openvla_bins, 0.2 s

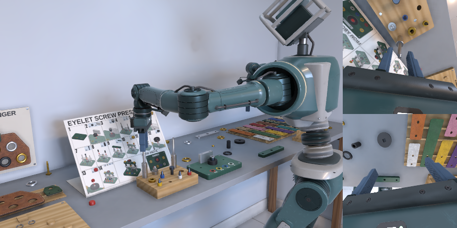R 436 -37 1677, 4 97 22, 59 -20 78, 110. L -104 123 1177, 2 97 23, -11 23 -97, 33. Base. Camera 540, -3 -97 -22

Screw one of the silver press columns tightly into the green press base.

128 128 128 128 128 128 255 129 149 133 128 128 128 76 128 128 128
